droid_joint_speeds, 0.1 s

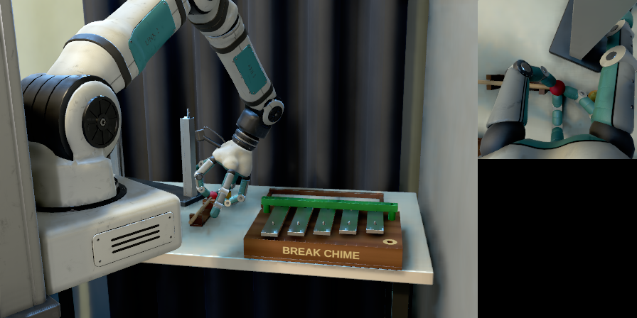R joints -19 53 82 30 65 21, 548 289 20, -39 34 -86, 84 -25 -48, 20, tips 0 -17 132, 104 -33 137, 10 15 132, -11 15 132, -101 -33 139. Torso joints 628. Base. Camera -286 -704 448, 66 71 -25, 73 -69 -2

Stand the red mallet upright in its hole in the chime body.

[0.00, 0.00, -0.01, 0.00, 0.01, 0.00, 0.97, 0.000, 0.000, 0.000, 0.000, 0.000, 0.000, 0.003, 0.012, 0.011, 0.000, 0.000, 0.000, 0.015, -0.001, 0.005, 0.000, 0.000, 0.000, 0.00]
